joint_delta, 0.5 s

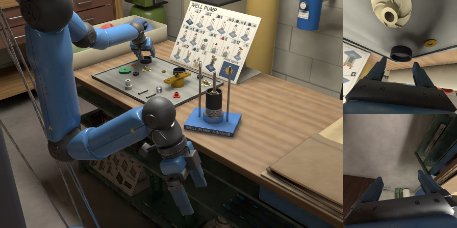R joints 54 -7 133 2 -105 -5, 293 -495 134, 24 -27 -93, 75 66 0, 94. L joints 29 38 46 -21 -47 33, 666 603 51, 41 53 -74, -79 62 0, 70. Torso joints 686. Base. Camera -105 -1170 794, 40 78 -49, 89 -46 -2

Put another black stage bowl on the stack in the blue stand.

L500509456487533519500 B500500500
